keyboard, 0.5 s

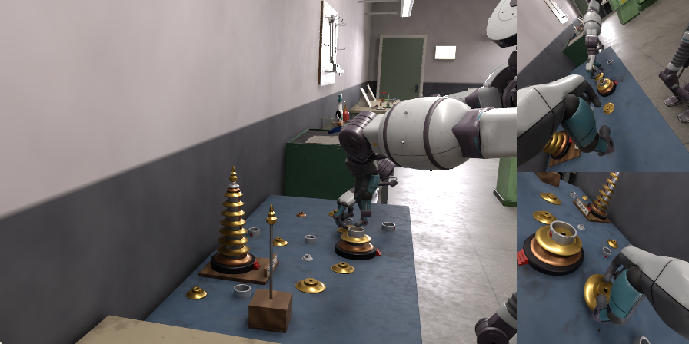R 343 568 1682, -3 100 -1, -96 -4 -27, 20, tips 25 29 134, 26 84 136, 9 56 78. L 279 360 1191, 1 100 3, -17 3 -99, 30, tips 24 -23 134, 24 -93 136, 9 -55 93. Base. Camera 603, 0 21 98, 100 -1 0

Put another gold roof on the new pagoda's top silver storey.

R> a26 r69 s74 q20 x15 thumb 0 7 -3 index 1 -5 -4
